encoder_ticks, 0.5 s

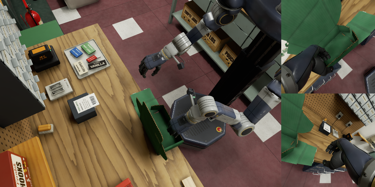R joints 26 33 -43 116 -2 -102 33, 501 -185 1043, 13 -3 -99, 96 -25 14, 32, tips 15 24 125, 21 70 125, 4 71 126, -13 71 122, -27 73 109. L joints 12 37 -32 96 16 -102 12, 507 107 977, -20 5 -98, -95 23 20, 30, tips 15 -24 125, 21 -69 125, 4 -70 125, -12 -70 121, -28 -72 109. Torso joints 641. Base. Camera 859 267 1899, -27 -39 -88, -87 50 5
2348,2426,1557,3371,2030,883,2429,32,15,24,125,21,70,125,4,71,126,-13,71,122,-27,73,109,2183,2468,1688,3141,2235,892,2186,30,15,-24,125,21,-69,125,4,-70,125,-12,-70,121,-28,-72,109,641,0,0,2048

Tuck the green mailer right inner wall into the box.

2348,2426,1557,3371,2030,883,2429,32,15,23,125,21,70,125,4,70,126,-13,71,122,-27,73,109,2197,2416,1676,3138,2211,951,2169,13,15,-34,125,21,-60,125,4,-60,125,-12,-63,121,-28,-63,109,641,0,0,2048
